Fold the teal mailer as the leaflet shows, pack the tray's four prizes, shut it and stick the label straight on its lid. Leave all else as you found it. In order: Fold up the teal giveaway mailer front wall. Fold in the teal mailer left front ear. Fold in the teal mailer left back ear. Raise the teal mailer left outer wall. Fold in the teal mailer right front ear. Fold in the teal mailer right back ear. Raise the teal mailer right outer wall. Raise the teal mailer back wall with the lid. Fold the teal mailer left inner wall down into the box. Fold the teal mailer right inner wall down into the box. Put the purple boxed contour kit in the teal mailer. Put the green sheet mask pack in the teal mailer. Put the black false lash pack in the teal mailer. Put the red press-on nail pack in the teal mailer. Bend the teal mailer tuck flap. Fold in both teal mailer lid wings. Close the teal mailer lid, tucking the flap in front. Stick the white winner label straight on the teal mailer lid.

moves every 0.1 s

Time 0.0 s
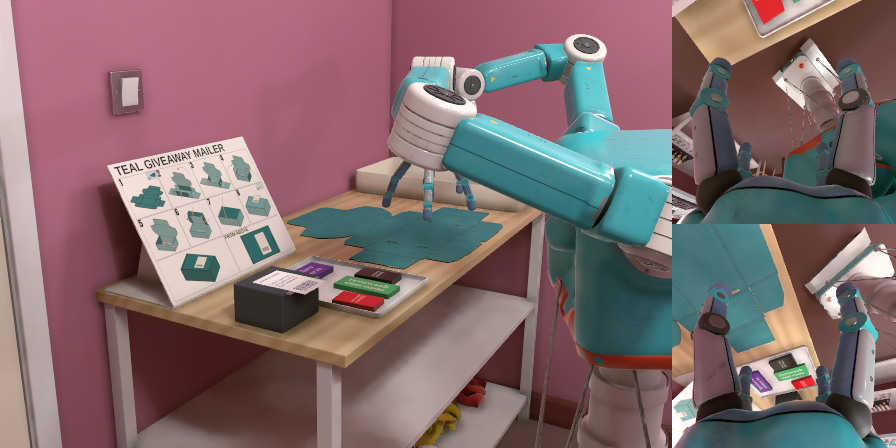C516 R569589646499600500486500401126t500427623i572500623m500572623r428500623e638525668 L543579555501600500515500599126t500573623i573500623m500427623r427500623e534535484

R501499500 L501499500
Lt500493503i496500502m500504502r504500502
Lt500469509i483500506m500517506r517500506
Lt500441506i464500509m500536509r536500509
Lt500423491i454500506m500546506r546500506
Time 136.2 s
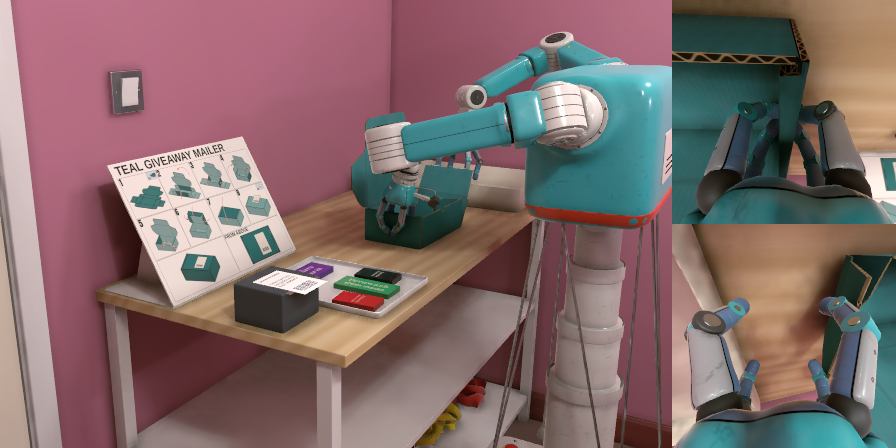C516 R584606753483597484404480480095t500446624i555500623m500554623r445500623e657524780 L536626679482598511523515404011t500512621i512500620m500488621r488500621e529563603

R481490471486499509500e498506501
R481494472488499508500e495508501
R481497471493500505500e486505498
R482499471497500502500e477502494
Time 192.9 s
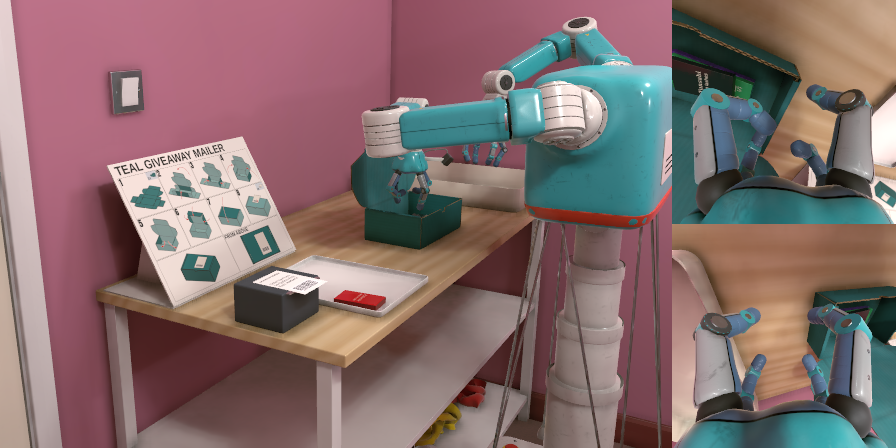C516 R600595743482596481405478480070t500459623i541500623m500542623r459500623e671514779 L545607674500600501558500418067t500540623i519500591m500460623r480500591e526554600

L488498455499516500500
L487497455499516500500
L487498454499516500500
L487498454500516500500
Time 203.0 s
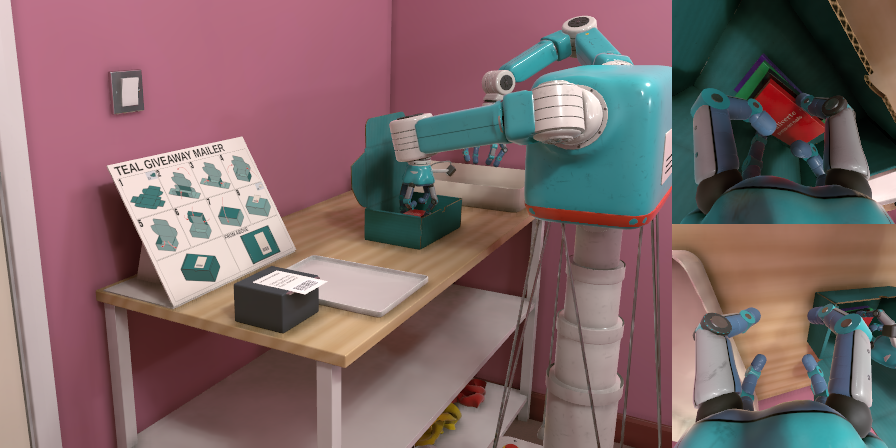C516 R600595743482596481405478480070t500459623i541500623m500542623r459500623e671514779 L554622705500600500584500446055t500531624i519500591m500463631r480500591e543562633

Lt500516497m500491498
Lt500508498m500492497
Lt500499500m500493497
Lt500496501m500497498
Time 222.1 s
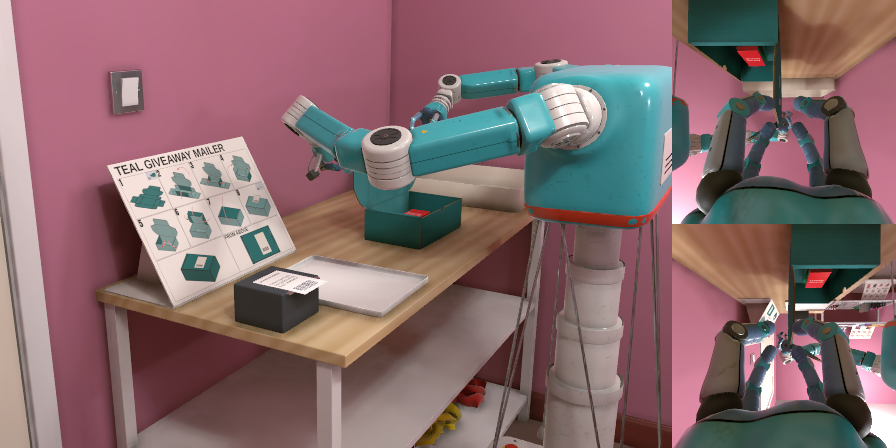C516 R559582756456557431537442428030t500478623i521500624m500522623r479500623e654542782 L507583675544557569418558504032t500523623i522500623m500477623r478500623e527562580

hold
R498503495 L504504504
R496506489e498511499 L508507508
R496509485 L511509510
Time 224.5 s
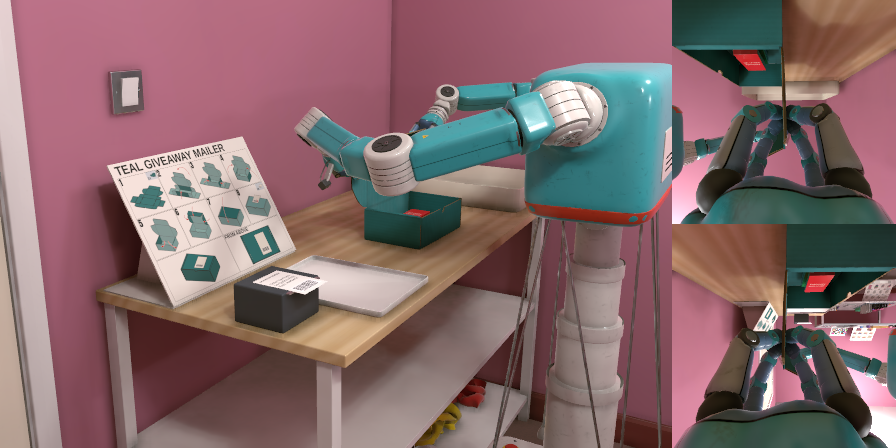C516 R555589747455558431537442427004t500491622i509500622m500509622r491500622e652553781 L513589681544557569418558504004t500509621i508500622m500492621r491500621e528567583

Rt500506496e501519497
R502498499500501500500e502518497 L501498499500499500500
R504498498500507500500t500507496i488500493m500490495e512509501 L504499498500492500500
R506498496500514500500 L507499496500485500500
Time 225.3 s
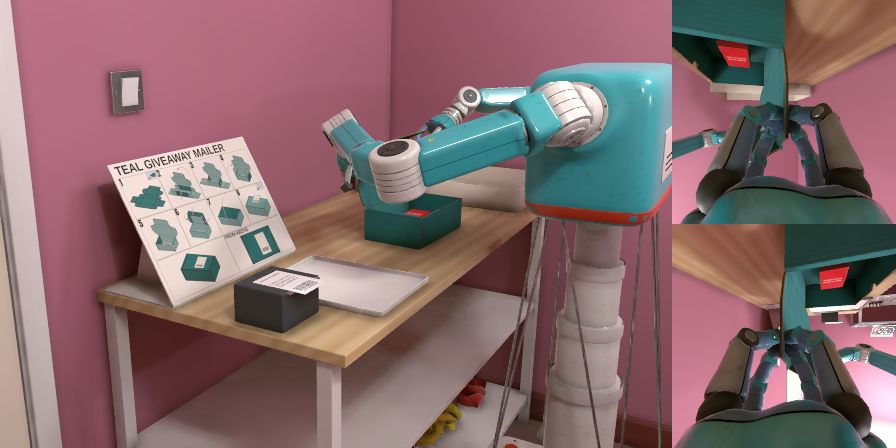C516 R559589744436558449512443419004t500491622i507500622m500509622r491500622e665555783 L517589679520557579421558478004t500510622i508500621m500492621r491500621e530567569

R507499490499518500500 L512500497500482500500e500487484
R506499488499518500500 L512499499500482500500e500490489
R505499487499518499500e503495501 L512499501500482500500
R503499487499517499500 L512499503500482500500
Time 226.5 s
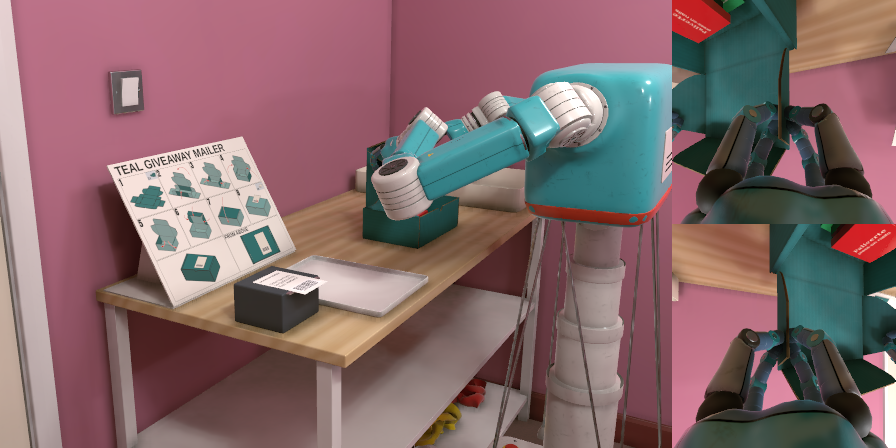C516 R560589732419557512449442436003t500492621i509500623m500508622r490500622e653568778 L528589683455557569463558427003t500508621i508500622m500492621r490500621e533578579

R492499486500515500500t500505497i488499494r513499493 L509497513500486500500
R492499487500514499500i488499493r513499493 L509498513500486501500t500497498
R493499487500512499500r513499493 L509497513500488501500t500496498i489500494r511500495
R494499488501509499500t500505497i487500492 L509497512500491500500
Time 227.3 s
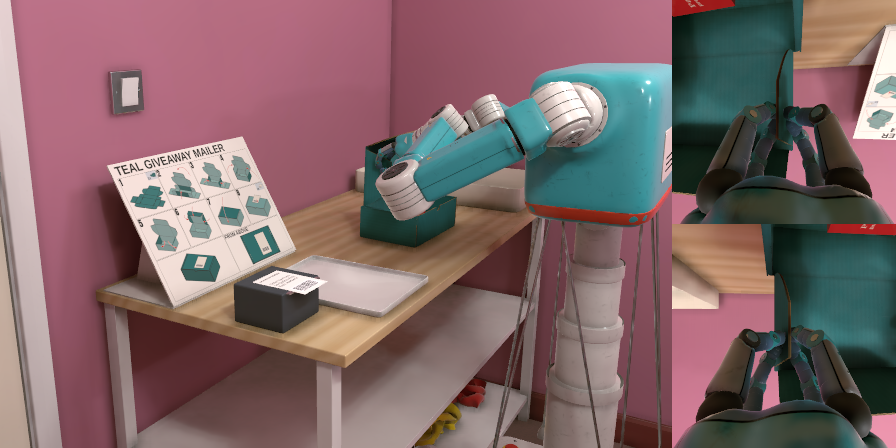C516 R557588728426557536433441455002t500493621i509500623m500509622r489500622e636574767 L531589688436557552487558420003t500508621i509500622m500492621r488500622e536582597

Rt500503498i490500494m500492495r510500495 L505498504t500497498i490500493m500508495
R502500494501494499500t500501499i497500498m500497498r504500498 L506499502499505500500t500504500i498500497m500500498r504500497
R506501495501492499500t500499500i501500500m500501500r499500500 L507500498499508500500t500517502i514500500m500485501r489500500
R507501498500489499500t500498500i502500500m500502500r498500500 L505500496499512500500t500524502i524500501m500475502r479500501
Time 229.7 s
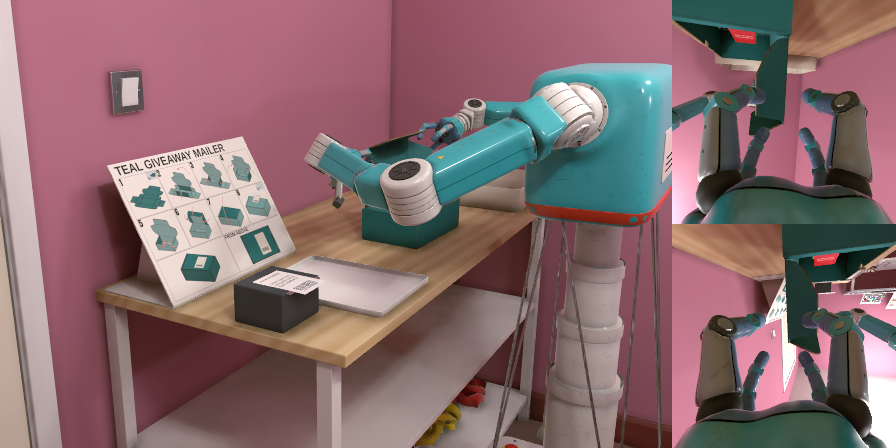C516 R565588755436532431534431436056t500465623i534500623m500534623r465500623e671569780 L512588670534532589428570502056t500535623i535500623m500466623r465500623e535576563

R491509509493487508500 L488509504511514498500
R487509505495488507500 L490507510509512498500
R482506498496491506500 L494506517507509499500
R481503493497494504500 L498503520504505499500
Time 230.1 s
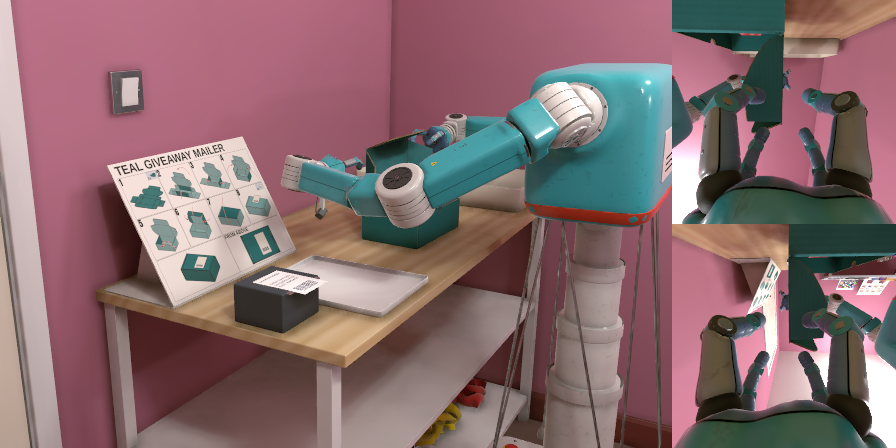C516 R559591757446518418552430451056t500465623i534500623m500534623r465500623e656577775 L508592675550518584433570525056t500535623i535500623m500466623r465500623e534580580

R484501491 L501501519501502500500
R489499492 L502499513
L502498505500500500500
hold
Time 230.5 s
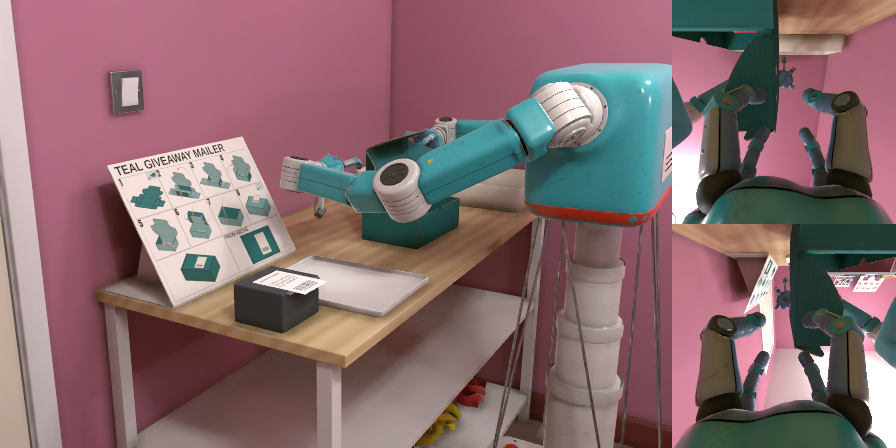C516 R554592754448517416554430453056t500465623i534500623m500534623r465500623e649578772 L508592681552517583434570527056t500535623i535500623m500466623r465500623e534580587

hold
R501498497 L502499500
R504498486500501500500 L509499501500501500500
R506499475500502500500 L516499503e500502494
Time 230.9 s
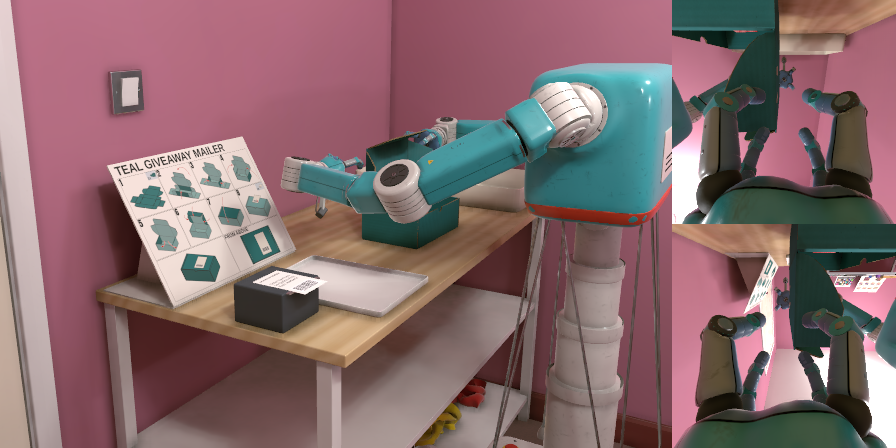C516 R554592751447517417553430452056t500465623i534500623m500534623r465500623e651579773 L510592681553517583434570528056t500535623i535500623m500466623r465500623e534581586

R502498477 L516498506500501500500
R497498482 L512498509
R497499486 L510499508
R500499489 L511499505
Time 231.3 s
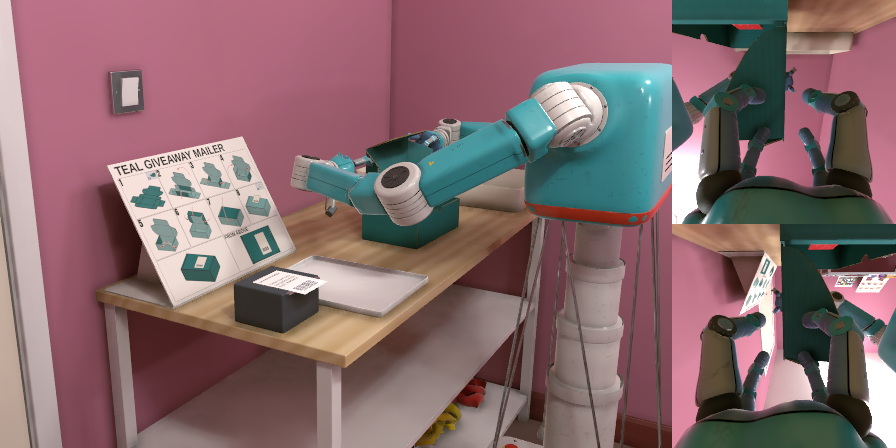C516 R554592743446517417553430451056t500465623i534500623m500534623r465500623e654581772 L515592684554517583434570528055t500535623i535500623m500466623r465500623e535582585

R502498489 L512498503m500499500
R500498488 L511498504
R498499489 L510499506
R497499490m500502501 L509499508m500497501
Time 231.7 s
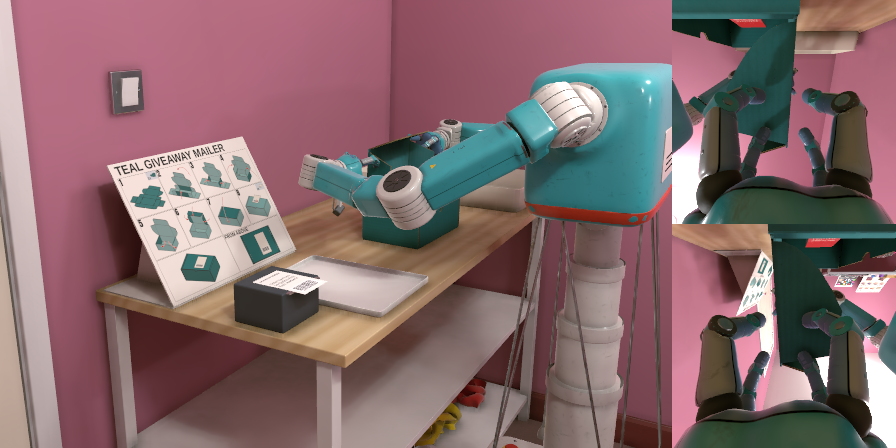C516 R554592739447517417553430452055t500465623i534500623m500534623r465500623e654582772 L519592686554517583434570528054t500535623i535500623m500467622r465500623e536583585

R496499490 L509499509
R496498491 L508499508m500496501
R497498494 L505498506
Lm500496501
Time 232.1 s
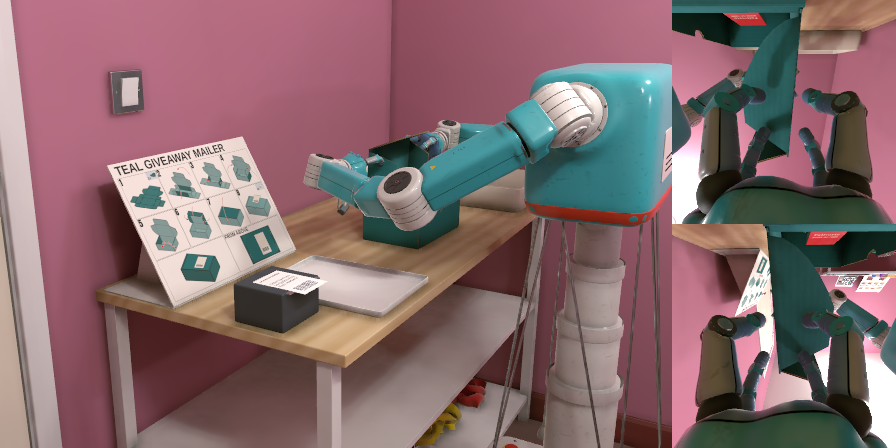C516 R552592736446517417553430452055t500465623i534500623m500533623r465500623e653583771 L522592689554517583434570528054t500535623i535500623m500467623r465500623e536584586

R500499498m500503501 Lm500496501
Rm500504501 L501499500m500496501
R500499497t500504500i496500500m500497501r505500500 L502499500t500496500i496500500m500502501r504500500
R499499494t500512500i488500500m500489500r513500500 L505499502t500488500i488500500m500511500r511500500
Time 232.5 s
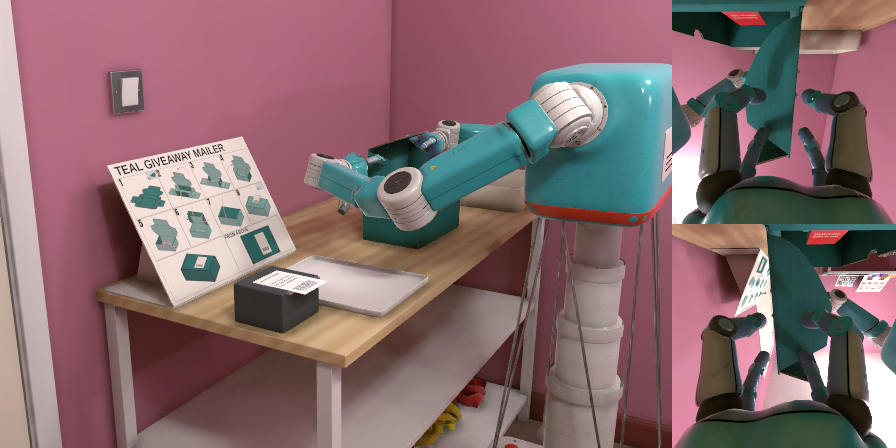C516 R552592735446517417553430452054t500466623i534500623m500533623r466500623e653583771 L522592689554517583434570528056t500534623i534500623m500465623r466500623e536584586

R498500491501499500500t500512500i488500500m500488500 L509499504500499501500t500488500r511500500
R496500490t500512500i488500500m500488500r510500500 L509499507t500490500i488500500m500512500r511500500
R494499489t500499500i488500500m500487500r498500499 L507499509t500503499i488500500m500513500r497500500
R493498491t500505497i495500497m500493497r509500496 L505499510i495500500m500513500
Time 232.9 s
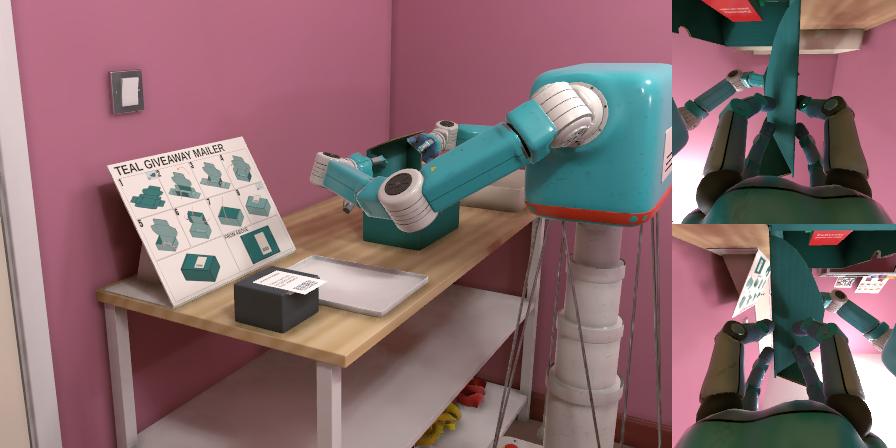C516 R550592731447517417553431452033t500475624i519500624m500522624r473500624e651583770 L525592692553517583434569528035t500526623i519500624m500478624r474500623e537585587

R494498493t500509495i490500494m500489494r517500493 L504499509i494500500m500499500
R495499494t500515493i487500491m500486491r524500489 L502499507t500495499i496500498m500504498r506500499
R495499495i489500494r520499491 L501498506t500487497i489500494m500510494r516500495
R495499496t500507498i492500496m500490496r517499492 L501498505t500483495i483500491m500518491r523500492
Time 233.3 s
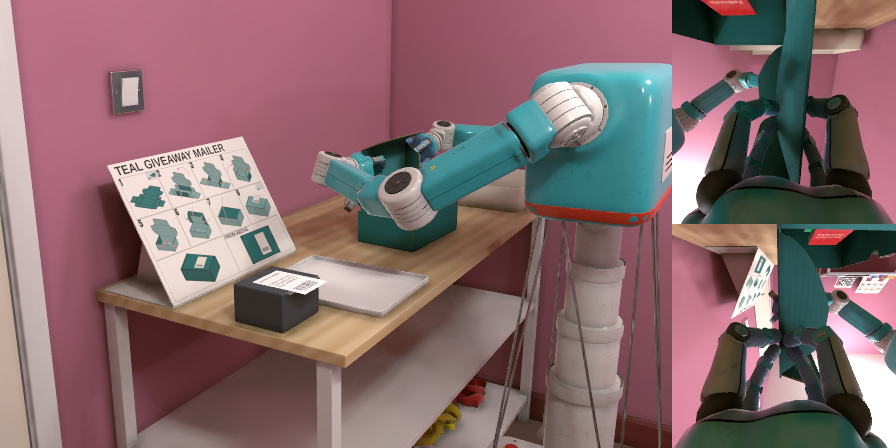C516 R547592730447517417554431452009t500489617i507500616m500511617r488500618e649583769 L526592696553517583434569528023t500522622i513500621m500485621r479500621e537585590

R496499497t500504499i496500499m500491497 L501498504t500488496i486500492m500514493r516500494
R497499497t500503500i497500500r506500498 L501499504t500495499i492500497m500505498r506500499
R496499496t500503500i496500500m500495500r505500499 L502499505t500495498i491500495m501507497r508500497
R496499496t500503500i496500499m500495499 L502498506t500493497i489500494m501509496r511500496
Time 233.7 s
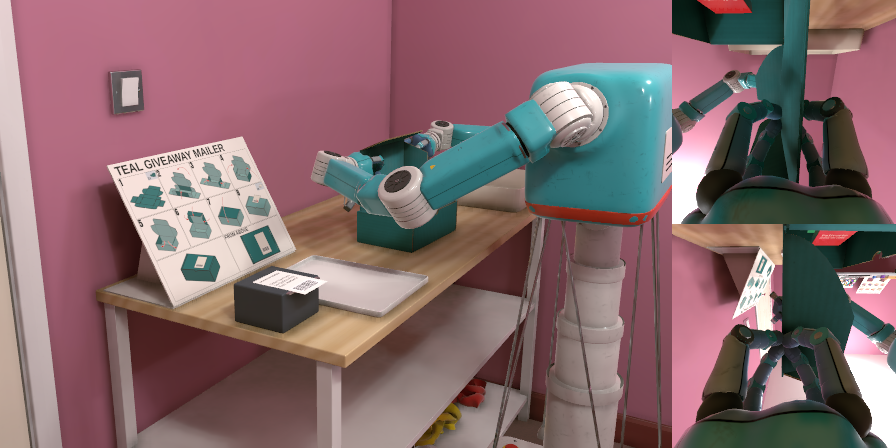C516 R546592730447517417553431451003t500491618i506500616m500508616r494500616e647583768 L525592696553518583434569527017t500519621i511500620m500489619r482500621e537584591

Rt500504499i495500498m500494499r506500498 Lt500492496i487500493m501510495r512500494
Rt500504498i494500497m500493498 Li490500495m501509495r512500495
R501499500500500500500t500505498r507500498 L501499500500500500500m501509495
Lm502509496
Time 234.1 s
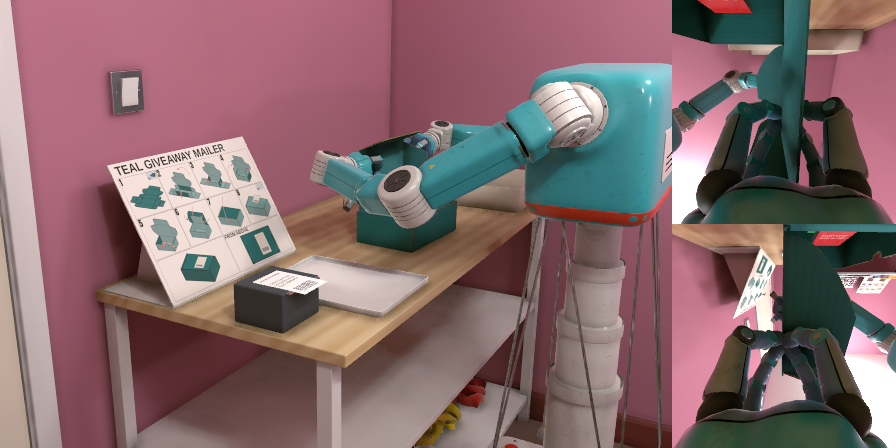C516 R546592730447517417553431451003t500491619i506500617m500507617r494500618e647583768 L525592696553518583434570527016t500518621i511500620m500489620r482500620e537584591

Ri493500497m500492497r508500497 Li488500494m502510495
R500498498t500505498r508500496 Lm502510495
Rt500506497m500492496r508500495 Lt500492496m502509495
Rt500505498i494500497m500493497r506500496 Li489499494m503509495
R499499495t500494504i510500506m500510506r490500505 L502498501m503509495
R498501491t500495503i507500504m500507504r493500504 L504498502m503509495
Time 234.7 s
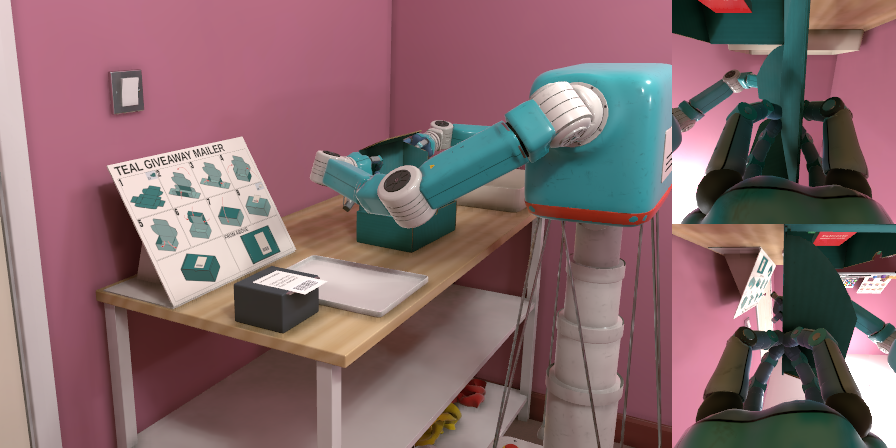C516 R546592731447517417553431451002t500492620i506500618m500507618r494500618e647583768 L525592696553518583434570527016t500518621i511500620m500489620r482500621e537584591

R498501490500499500500t500495503i509500505m500509506r491500505 L505498504i488499494m503509495r512499495
R497500491i510500505m500510506 L505498506i488499494m503509495r512499495
R496500491i512500506m500511507r497500501 L505498507501500500500i488499494m503509496r512499495
Ri513500506m500513508r499500500 L505498507t501491496i490499496m504509496r512499495
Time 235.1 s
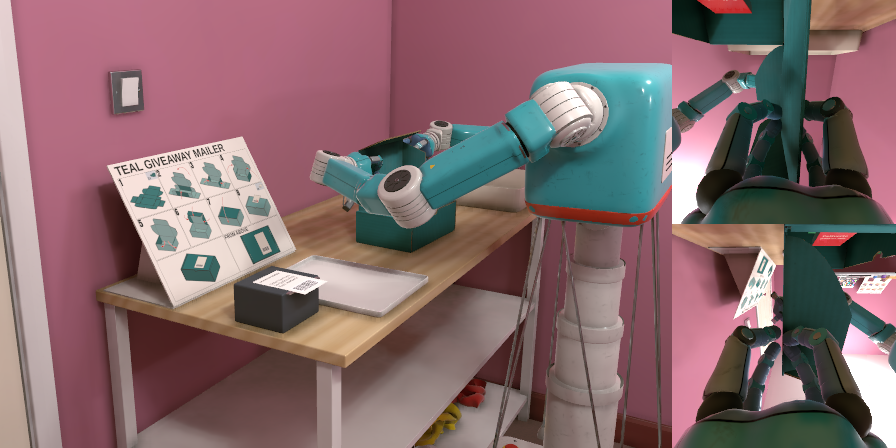C516 R546592730447517417553431451008t500486623i508500619m500508618r485500623e647583768 L524592696552518583434570527016t500518621i511500620m500489619r482500621e537584591

Ri514500507m500514509 L505498507i488500494m500510495r513500494
Ri514500507m500516510
R497501491m500518510 L506498507
Ri512500505m500520510
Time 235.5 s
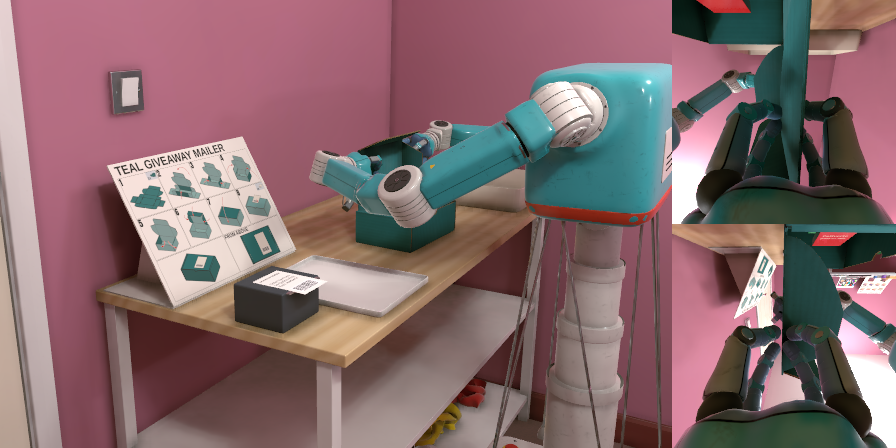C516 R546592730447517417553431451008t500486623i513500622m500507619r485500623e647583768 L524592696552518583434570527016t500518621i511500620m500489619r482500621e537584591

Rt500498500i511500504m500523510r499500500 Lt500492496
R498500489t500490499i519500502m500533508r491500500 L507498506t500496498i494500496m500505497r508500496
R499500489t500482500i528500500m500546505r483500500 L507498505t500509501i511500502m500489502r494500501
R500500490t500476500i535500496m500560501r476500501 L507498504t500520503i527500504m500473504r480500503
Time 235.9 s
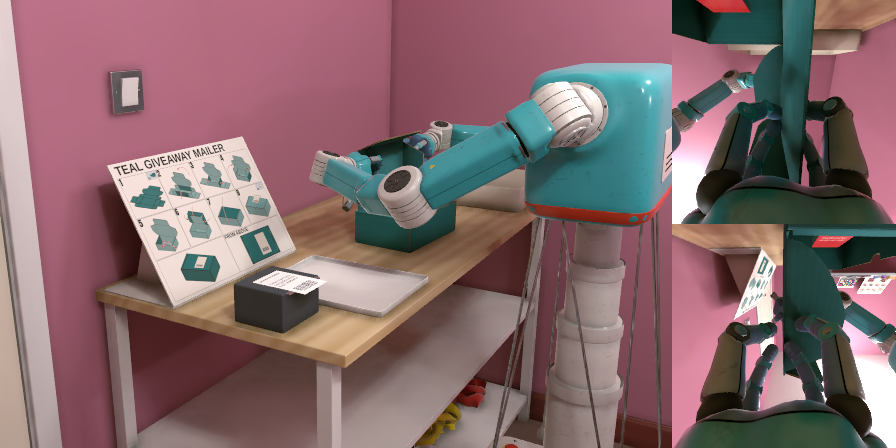C516 R546592730447518417553431451024t500477623i530500626m500514621r479500623e647583768 L524592696552518583434570527019t500520621i512500619m500488619r481500620e537584591

R501498491t500481500i519500497m500560496r480500500 L506498502t500522502i530500503m500470504r477500503
R502498496i503500498m500540490 L501499496t500518501i527500501r477500501
R502499497500501500500i494500500m500520492 L497499492t500511499i519500499r483500499
R500499497i493500500m500490501r497500500 L495498490500501500500t500504500i512500499r488500499
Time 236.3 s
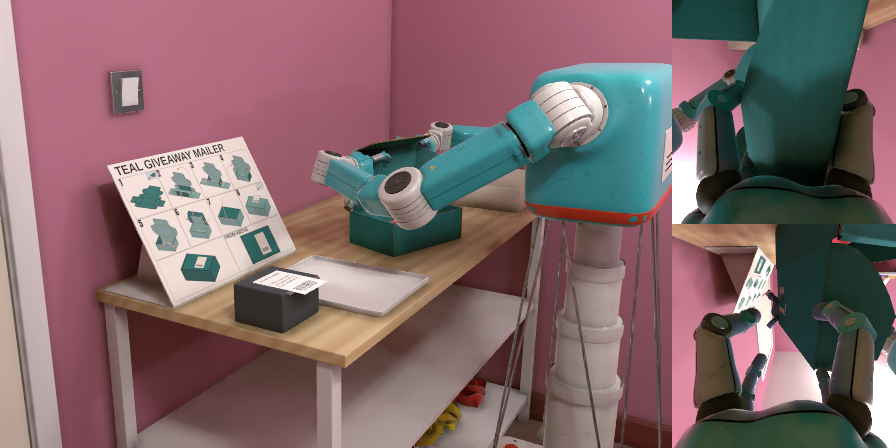C516 R546592727447517417553430452101t500459623i546500623m500573618r460500623e647584767 L525592696553517583434570528070t500543623i543500623m500460623r457500623e537585590

R500498497500501500500m500473505 L494498490t500499500
R500498497500501500500m500471505 L493498491500501500500r497500500
R500498498500501500500m500479503 L493499492i499500500r500500501
R499498498500501500500m500489501 L494498492500501501500i497500501r504500501
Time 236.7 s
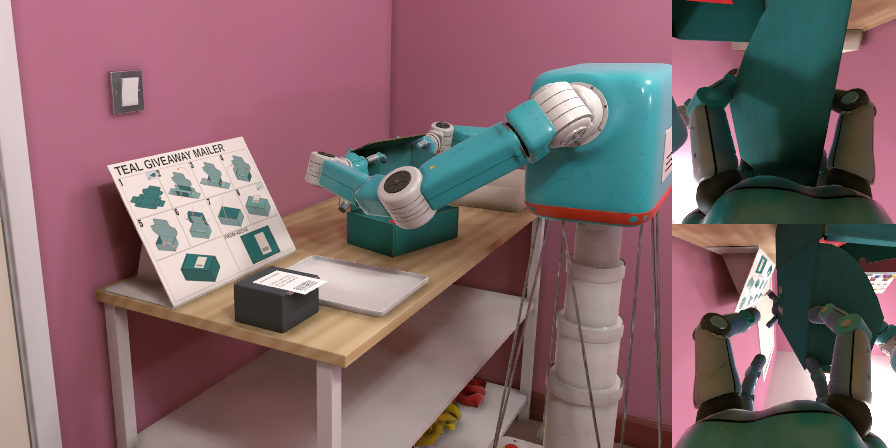C516 R545592726446517418552430451075t500458623i542500623m500546623r459500623e647584767 L522592692554517582434570528071t500542623i550500622m500458623r450500622e536584589

R499498497500501500500 L494498492i495500501r505500501
R499498497500501500500m500498500 L493498491500501500500i493500501r506500501
L493498490i492500500r506500500
R502499501 L494497491501501500500i491500500r505500500
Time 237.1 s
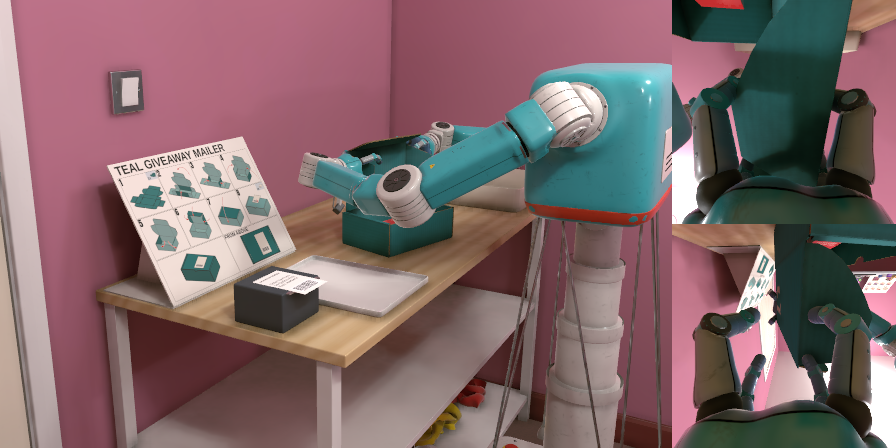C516 R545592726445517418552430450070t500458623i542500623m500542623r459500623e647584767 L519592688555518582435570529071t500542623i548500623m500458623r456500623e536583588

R504499504 L495498492i491500500r505500500
R505498507 L496498493i491500500
R506498508 L495498493i491500500
R506498508 L494498492i490500500
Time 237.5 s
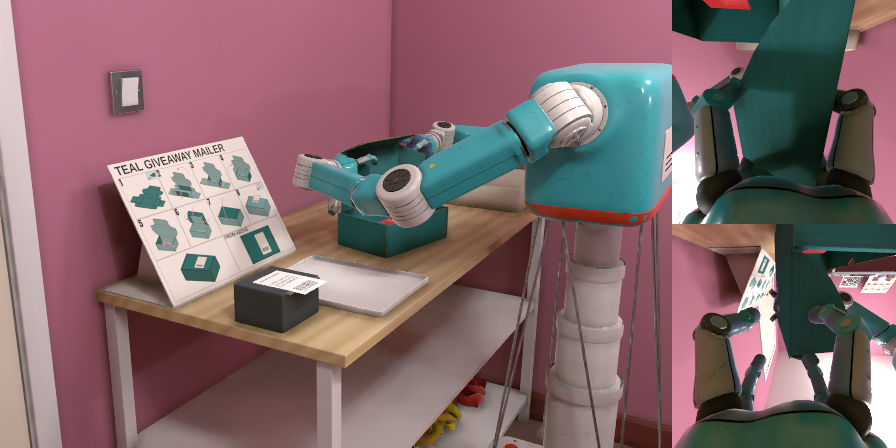C516 R546592728445517419552430450070t500458623i542500623m500542623r459500623e649584768 L516592685555517582435570530071t500542623i545500623m500458623r458500623e535583587

R505498509 L493498492
R506499511 L493498491i490500500e496494496
R509499512e508496505 L492498488i490500500
R507498508 L494498490
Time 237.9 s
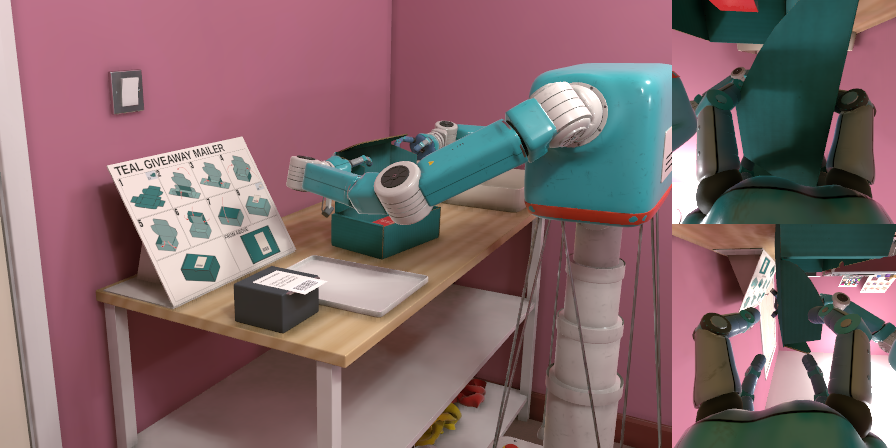C516 R549592733445517418552430450070t500458623i542500623m500542623r459500623e651584770 L513592681556517581435570530071t500542623i543500623m500458623r458500623e534581586

R504498503 Li491500500
R501499500
hold
Rt500502500i498500500m500498500r502500500
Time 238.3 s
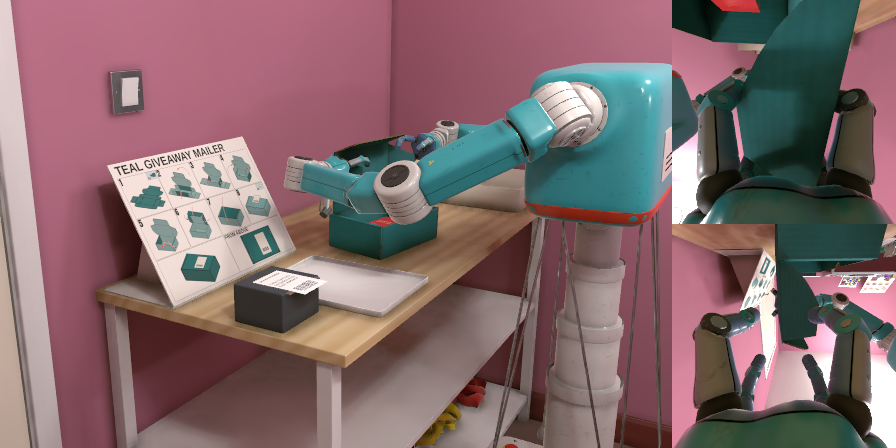C516 R550592734445517418552430450070t500458623i542500623m500542623r459500623e652583770 L512592680556517582435570530071t500542623i542500623m500458623r458500623e534581585

R498499494500502500500t500505500i495500500m500495500r505500500 L503498502t500499500
R494499487500503500500 L506498505i491500499
R491499481500504500500t500505500i495500500m500495500r505500500 L506499505
R488499479500505500500t500505499i492500498m500492498r508500498
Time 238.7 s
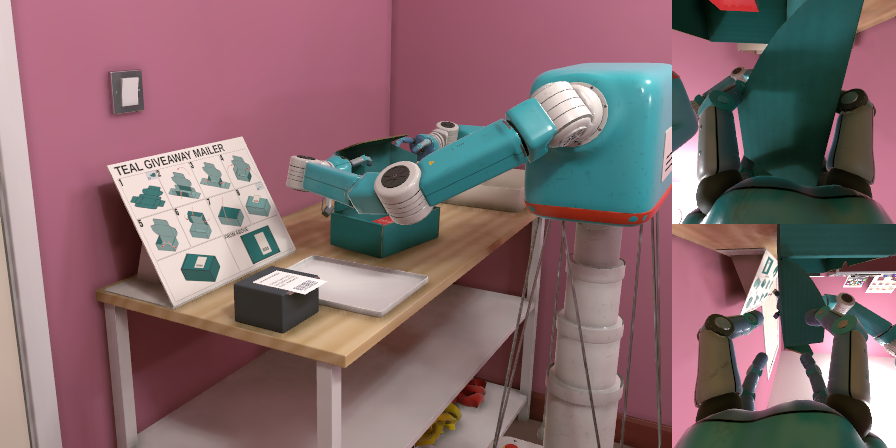C516 R548592731442517420550430449062t500463623i538500623m500538623r462500623e651584769 L513592682555517582435570530070t500542623i541500623m500458623r459500623e535581586

R489499480500505500500t500501500i499500500m500499500r501500500 L502498500
R491499483500504500500t500505499i492500498m500492498r508500498
R492499485t500500501i501500501m500501501r499500501 Li494500499
R493499486e492498498
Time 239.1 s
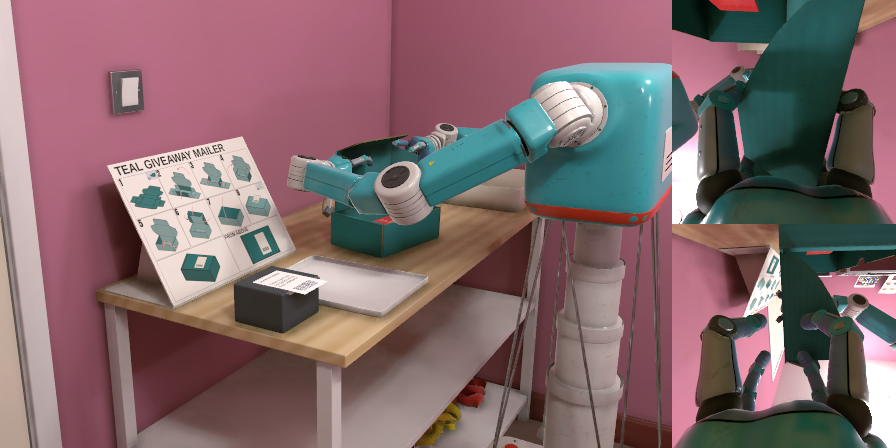C516 R542593722437517424546430446051t500467623i532500622m500532622r469500622e648586767 L514592682555517581435570530070t500542623i540500623m500458623r459500623e535581586

R495499488 Lt500499501
R497499490t500499500 Li495500500
R498499490m500502500r499500500 Lr502500499
R498498491
